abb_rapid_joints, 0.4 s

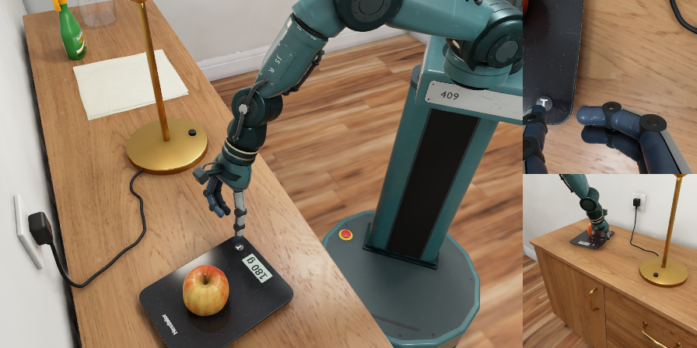R joints 10 51 61 88 -133 -13 -172, 453 -401 859, 32 -25 -91, -41 -91 10, 33, tips 0 -64 122, 10 -17 104, -10 -16 105. Torso joints 741. Camera 937 -134 1492, -67 -25 -70, -34 94 0
MoveAbsJ [9.8,50.8,60.8,88.2,-133.2,-12.5,-172.0], vmax, fine, tool0;
g_MoveTo 32.8;
Set_thumb [0.0,-63.5,122.3];
Set_index [9.7,-16.6,103.8];
Set_middle [-9.7,-16.1,105.5];
Set_torso [741.1];

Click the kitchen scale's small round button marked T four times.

MoveAbsJ [8.0,52.8,66.9,81.5,-134.9,-13.1,-170.4], vmax, fine, tool0;
g_MoveTo 30.4;
Set_thumb [0.0,-63.8,122.2];
Set_index [9.7,-19.2,91.1];
Set_middle [-9.7,-18.8,92.7];
Set_torso [743.6];
